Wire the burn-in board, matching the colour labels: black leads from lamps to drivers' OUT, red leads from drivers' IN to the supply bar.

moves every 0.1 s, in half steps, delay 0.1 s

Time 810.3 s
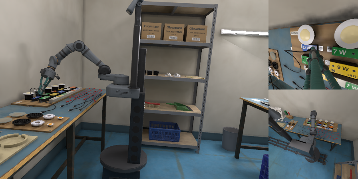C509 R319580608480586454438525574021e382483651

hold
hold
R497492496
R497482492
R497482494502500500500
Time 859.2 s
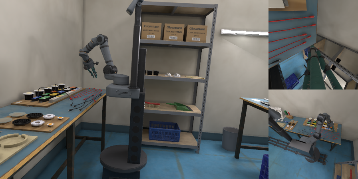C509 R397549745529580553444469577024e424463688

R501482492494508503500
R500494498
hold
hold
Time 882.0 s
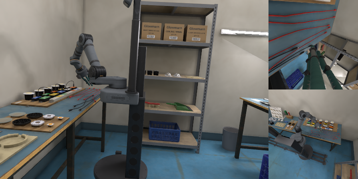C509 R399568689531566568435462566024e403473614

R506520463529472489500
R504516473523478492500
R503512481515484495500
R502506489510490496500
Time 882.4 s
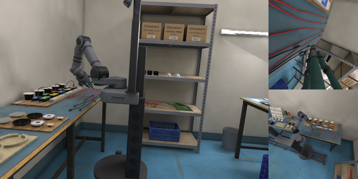C509 R400571683522552582423457548024e402477608

R499504496
hold
hold
hold
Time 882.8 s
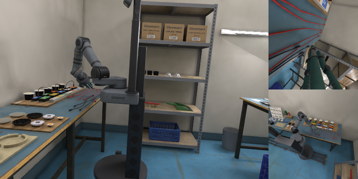C509 R400572682520550584421457544024e401479607

R512524496
R521548492
R521560494
R519560495
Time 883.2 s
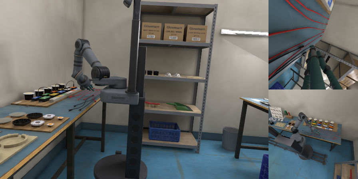C509 R403580681520550584421457544024e398486611

R513550496498498500500e492542513
R506538497
R502526498
R500518500500500500500
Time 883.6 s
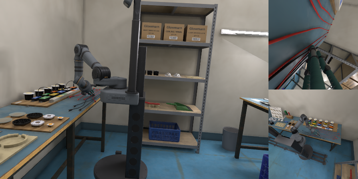C509 R405588680520550584421457544023e396493613

R500516500
hold
hold
hold
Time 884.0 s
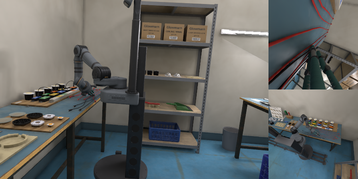C509 R405589680520549585422456543023e395494613

hold
hold
hold
hold
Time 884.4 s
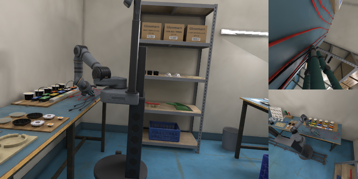C509 R405589680520548585422456543023e395494613

hold
hold
hold
hold
R498514500496498499476
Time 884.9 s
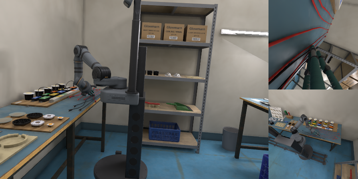C509 R405589680520548585422456543023e395494613

hold
hold
hold
hold
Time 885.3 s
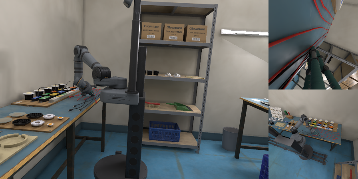C509 R406589680520549585421457543012e395495613

hold
hold
R485496505496492501500
R467478509496484501500
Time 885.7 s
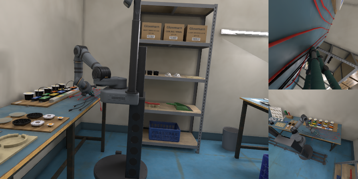C509 R404589680518550585420457542012e396493613

R455476511498478502500
R453490512500474500500
R459508511502476500500
R469520507502482500500
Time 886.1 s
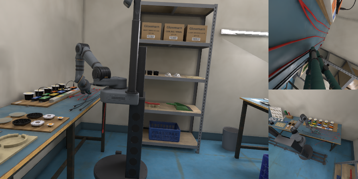C509 R395587683503550586414457528012e399491613

R482518503500488502500
R492506501
hold
hold
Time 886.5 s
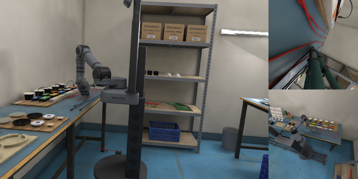C509 R392589683498550587413456523012e399493615

hold
R502500500500500500512
hold
hold
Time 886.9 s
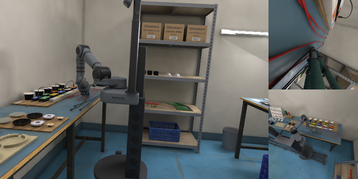C509 R393589683498550587413456523016e399493615

hold
R498502500
R498504500
R500506500
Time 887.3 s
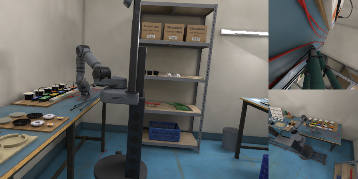C509 R393589683498550587413456523024e399493615

R500506500
hold
hold
hold
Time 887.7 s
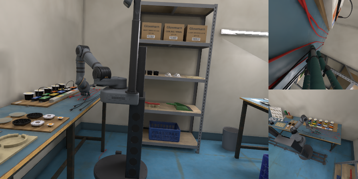C509 R393589683498550587413456523024e399494615

hold
hold
hold
R500502500
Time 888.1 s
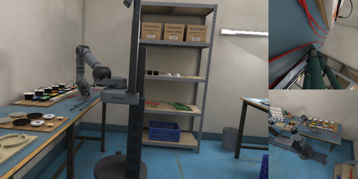C509 R393589683498550587413456523024e399494615

R500498500
R499498496
R501500492
R501506492
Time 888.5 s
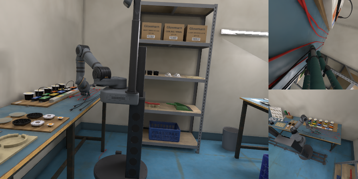C509 R393589682498550586413456523024e399493614

R501510496
R500510498
R500510500498500498500
hold
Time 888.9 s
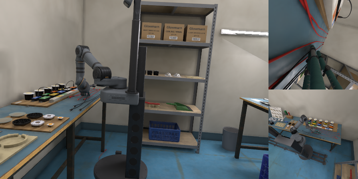C509 R393589682498549587413456523024e398494614

hold
R500510500498500498490
R500510500498500498490
R500510500498500498490
R498508498498500500480
hold
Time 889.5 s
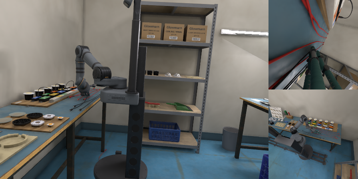C509 R393590682498549587413457523012e398495614

R500504500
hold
hold
R498490498496500501500
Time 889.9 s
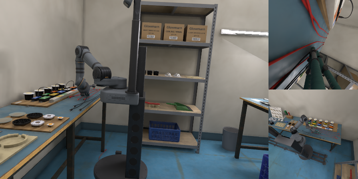C509 R393590682499549587413456523010e398495614

R493464495490504500500
R490440489484510499500
R485430480478518500500
R480428475474522500500
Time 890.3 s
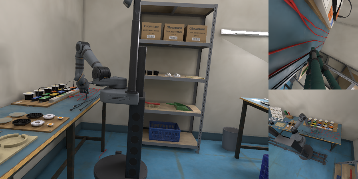C509 R391581680503557582414459532010e402479608

R475434472472524503500
R473446470472524505500
R468452467473526507500
R464454463469532507500
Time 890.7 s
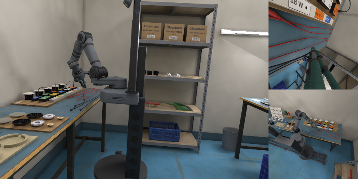C509 R386567673515572567423466554010e406468603

R458454456463536510500
R450460454462536514500
R446464454464536516500
R440470455465536520500
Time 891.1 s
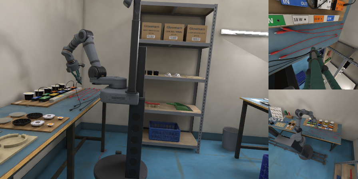C509 R376557664522588541444477580010e405467608

R438476455465536522500
R434480458467536524500
R430484459470538525500
R429490461470538527500
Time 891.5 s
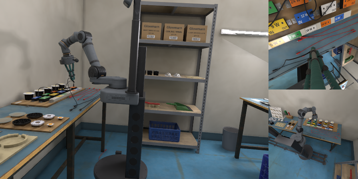C509 R364552656516597516467490594010e401468614

R427494465473538531500
R426500468475538532500
R426508470479538534500
R422516470482538535500
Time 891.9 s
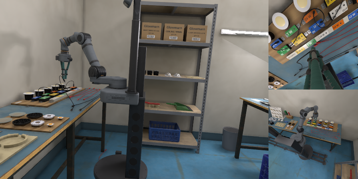C509 R346551647493600493499507600010e400470619

R423524474482538535500
R425540476484538537500
R430556479488538536500
R445564485493530530500
